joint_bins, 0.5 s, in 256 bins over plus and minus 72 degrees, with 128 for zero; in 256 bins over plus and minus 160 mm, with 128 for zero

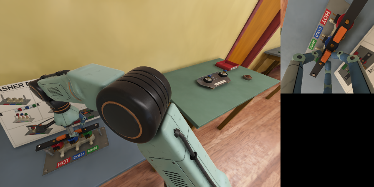R joints -43 29 75 -2 71 38, 394 392 1052, -7 4 -100, 99 11 -6, 27, tips 0 -25 147, 15 12 145, -15 12 145. Torso joints 260. Base. Camera 52 182 1516, 70 -25 -67, -33 -94 0

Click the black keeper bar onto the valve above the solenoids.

127 125 126 128 133 129 79 128 124 128 134 130 129 122 130 129 128 128 128 128
